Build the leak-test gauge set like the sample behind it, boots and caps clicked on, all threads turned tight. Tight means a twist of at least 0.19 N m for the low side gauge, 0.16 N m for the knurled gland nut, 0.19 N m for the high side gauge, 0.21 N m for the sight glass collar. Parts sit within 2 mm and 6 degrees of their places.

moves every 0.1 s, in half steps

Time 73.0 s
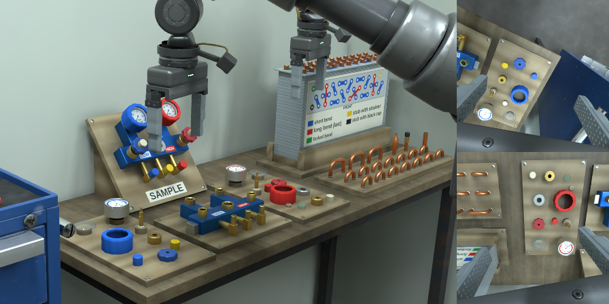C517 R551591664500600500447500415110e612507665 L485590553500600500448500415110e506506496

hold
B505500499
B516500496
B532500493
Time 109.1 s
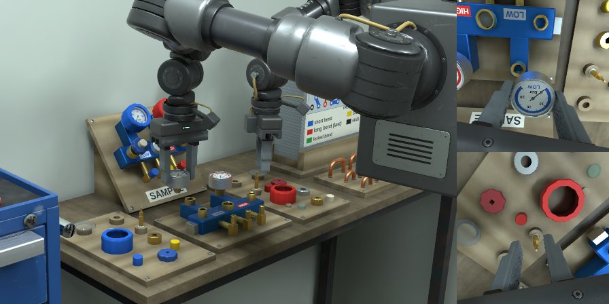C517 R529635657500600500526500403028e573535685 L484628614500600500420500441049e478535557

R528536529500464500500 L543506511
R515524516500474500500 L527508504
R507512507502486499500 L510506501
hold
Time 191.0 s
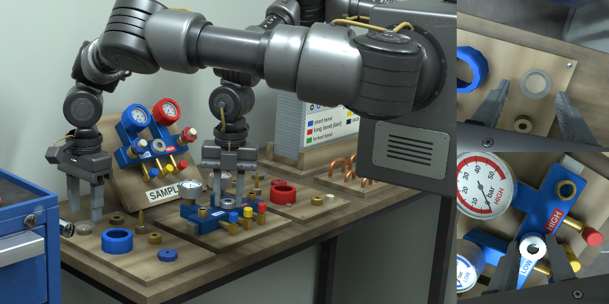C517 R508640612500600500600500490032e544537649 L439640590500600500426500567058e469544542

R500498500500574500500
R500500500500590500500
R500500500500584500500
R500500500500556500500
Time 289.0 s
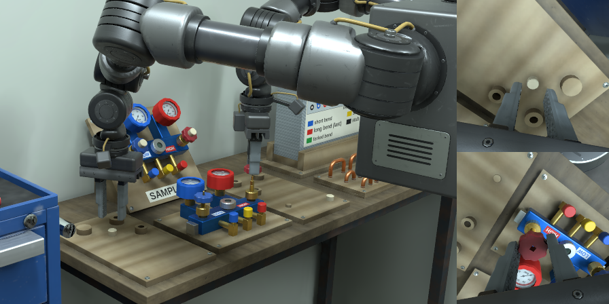C517 R521625624500600500507500400035e556530667 L452640589501600500403501525029e468540537

hold
R500506500
R500512500
R500514500
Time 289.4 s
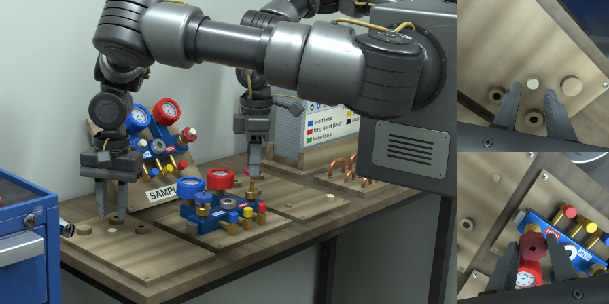C517 R521626624500600500507500400035e556531667 L452640588501600500403501525029e468540537

R500510500
R502514499
R502520499
R500522500e495510496
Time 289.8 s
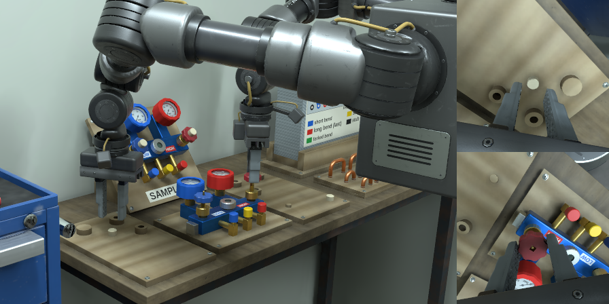C517 R521630624500600500507500400035e555534667 L452640588501600500403501525029e468540537

R500518500
R500512500
R500508500
hold
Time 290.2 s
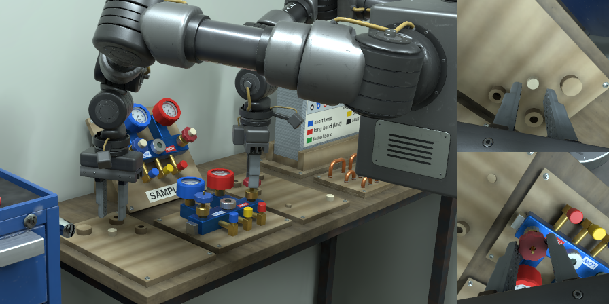C517 R521632624500600500507500400035e555535667 L452639588501600500403500525029e468540537

hold
hold
R500502500 L501516502
R500500500500502500510 L499532503
L500540500
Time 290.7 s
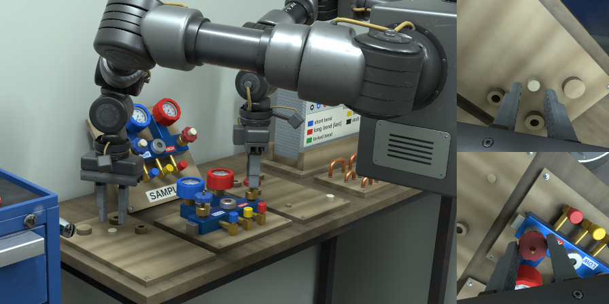C517 R521632624500600500507500400035e555535667 L453643589501600500403501525029e468542537

R500500500500500500500 L500534500
L500524500
L500512500
L500504500
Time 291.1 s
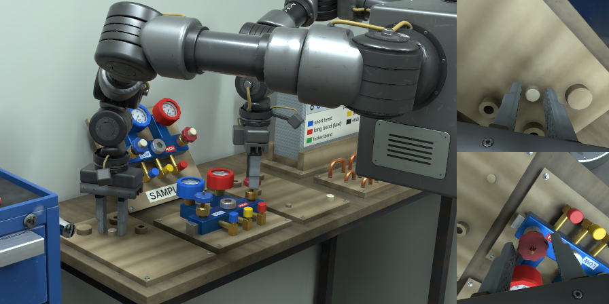C517 R521632624500600500507500400045e555535667 L452648589501600500403501525029e468546538

hold
L500500500500500500479
hold
hold
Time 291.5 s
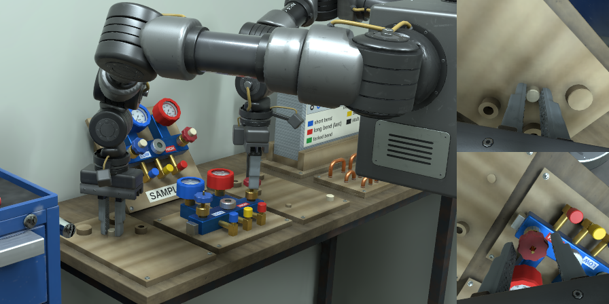C517 R521632624500600500507500400045e555535667 L452648589501600500403501525017e468546538

hold
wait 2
R500486500 L503488501
R503472501 L506476501e499474498
R514456507 L517464504
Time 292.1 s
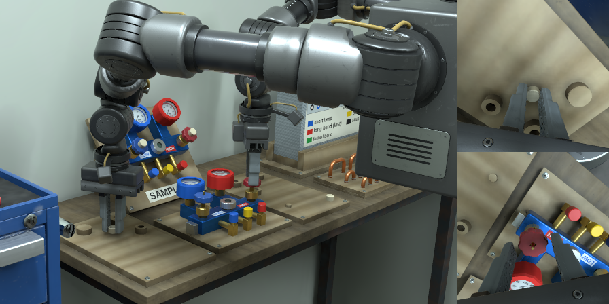C517 R521629624500600500507500400045e555533667 L453646589501600500403501525016e468544538

R531454516500498500497 L533458507
R555470531 L554456510
R576492541 L566454515
R588512548500498500495 L573458517
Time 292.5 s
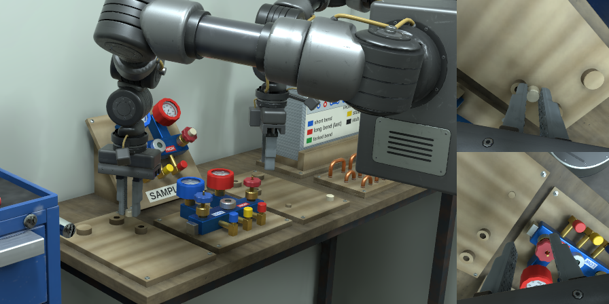C517 R531623630500600500507500400042e563528675 L462637591500600500403500525016e468538537

R589522550500498500492e561508558 L576460518
R587528547 L577464517e513476520
R584532546499498498496 L577466517e515472524
R581536545 L578468519
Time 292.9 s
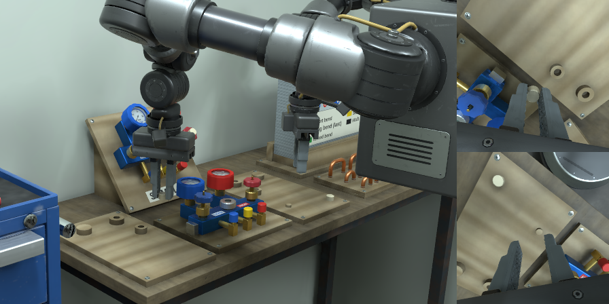C517 R549629640499600500509500400030e576531687 L478629595500600500403500525016e470532541

R580542544 L577472517
R571540537502498499500 L569478515
R555534531 L555484512
R536526520 L539494509
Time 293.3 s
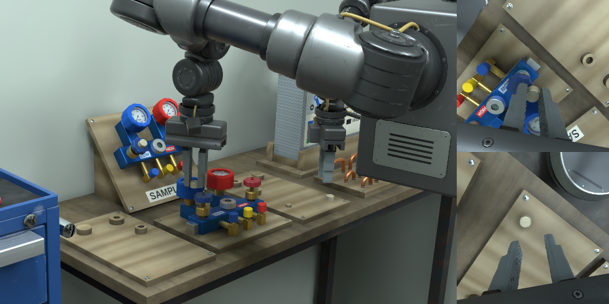C517 R564637648500600500510500401030e587539696 L493625598500600500403500525016e473529546

R522520512 L525500505
R510512505 L513504501
hold
L500500500
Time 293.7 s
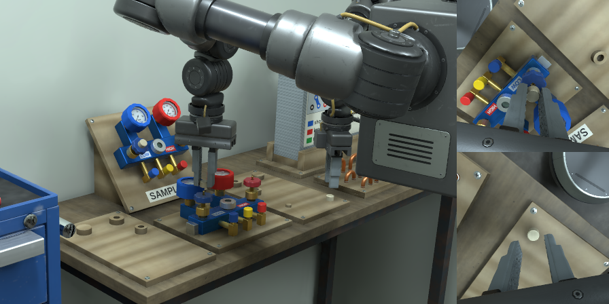C517 R567640650500600500510500401030e590542697 L496625599501600500403501525016e474529548

hold
L500500500
L499506498
L499512498
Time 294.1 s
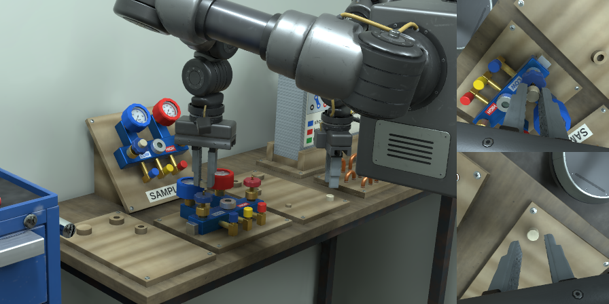C517 R567639649500600500510500401030e590542697 L496625599501600500403501525016e474530548

L499514498
L502512499
L502516499
L502520499
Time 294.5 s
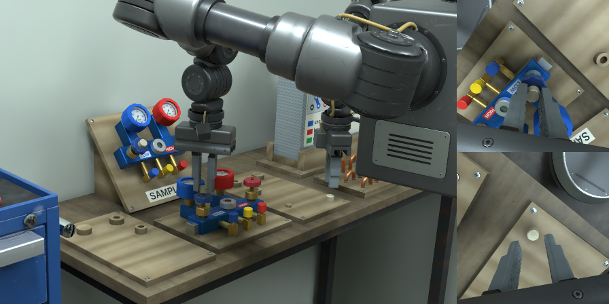C517 R566639649500600500510500401030e590542697 L496628598501600500403501525016e474532548

L500520500
L500520500
L500522500
L499524498
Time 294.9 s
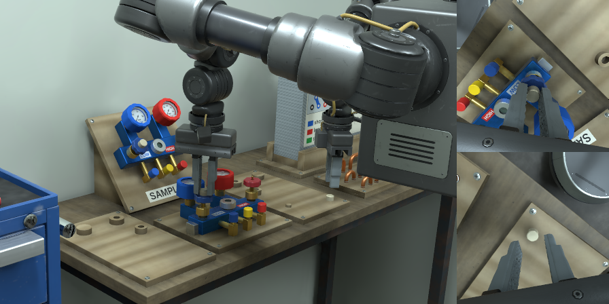C517 R567639649500600500510500401030e590542697 L496629599500600501403500525016e474533548

hold
hold
L499512498
L499502498
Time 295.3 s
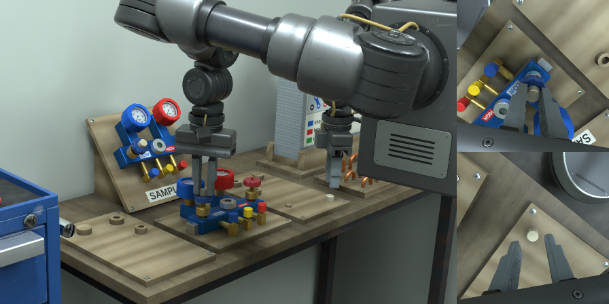C517 R567640649500600500510500401030e590542697 L496629598500600500403500525016e474533548

L499498498
L502494499
L502492499
R502498499500498500500
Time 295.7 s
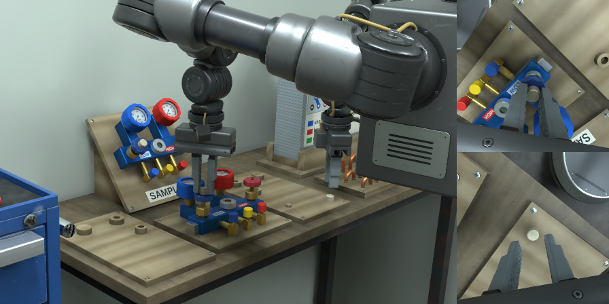C517 R566639649500600500510500401030e590542697 L496628598500600500403500525016e474532548

R500500500
hold
hold
hold
R502516499 L500504500
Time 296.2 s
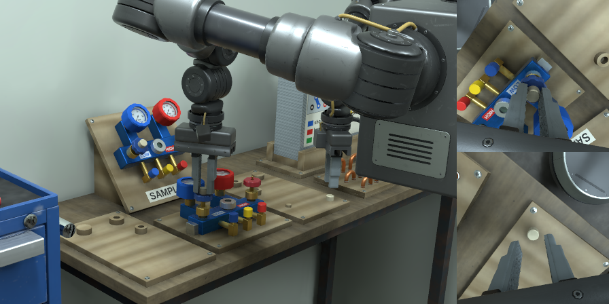C517 R566639649500600500511500401030e590542697 L496628598500600500403500525016e474532548

R500530500 L500506500500500500511
R500538500 L500506500
R500536500
R500526500
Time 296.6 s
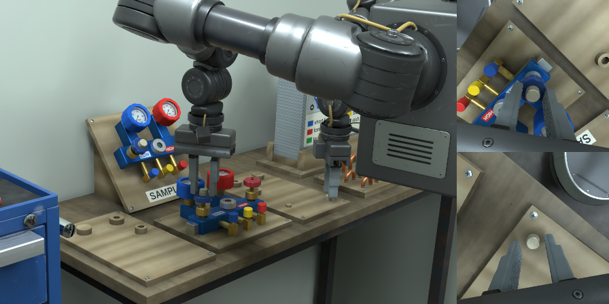C517 R566646650500600500511500401030e589548697 L496629598500600500403500525027e474533548

R500512500
R500504500
hold
hold
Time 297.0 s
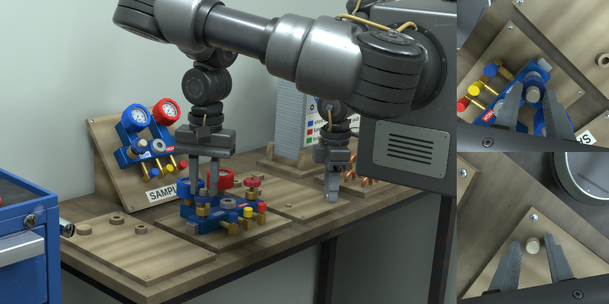C517 R566648649500600500511500401030e589549697 L496629598500600500403500525027e474533548

R500498500500500500478
hold
hold
hold
